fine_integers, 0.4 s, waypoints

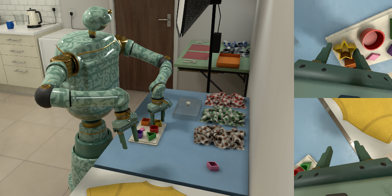R 534 -328 933, 25 -4 -97, -17 -98 -1, 61. L 451 64 819, 1 0 -100, -37 -93 0, 61. Base. Camera 1144 -1174 1638, -47 77 -43, 86 52 -2
53382,-32757,93325,30889,-2723,4047,6080,45122,6442,81855,30839,-5945,213,6072,0,0,0

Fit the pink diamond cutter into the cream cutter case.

53376,-32748,93324,30888,-2722,4047,6080,45094,6403,83553,30831,-5939,246,6072,0,0,0
